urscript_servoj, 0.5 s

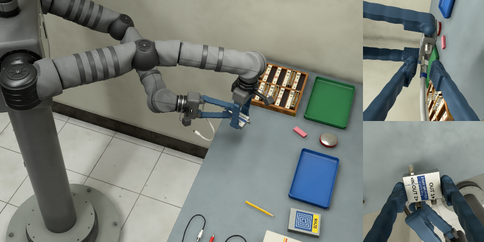R joints 90 -17 103 34 48 102 -3, 718 -221 925, -3 3 -100, -72 -70 0, 54. L joints 64 -3 -100 69 -3 -72 -147, 699 -178 919, 96 -27 -12, -10 7 -99, 21. Camera 243 -1366 2241, 15 66 -74, 98 -21 2
servoj([1.5731, -0.2983, 1.7953, 0.5984, 0.8450, 1.7887, -0.0491]) # right
rq_move(145) # right
servoj([1.1230, -0.0526, -1.7491, 1.2099, -0.0489, -1.2626, -2.5720]) # left
rq_move(213) # left

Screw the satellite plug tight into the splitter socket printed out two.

servoj([1.5737, -0.2975, 1.7956, 0.5970, 0.8445, 1.7907, -0.0494]) # right
rq_move(165) # right
servoj([1.0998, 0.0536, -1.4138, 1.3359, 0.4978, -1.0613, -2.4764]) # left
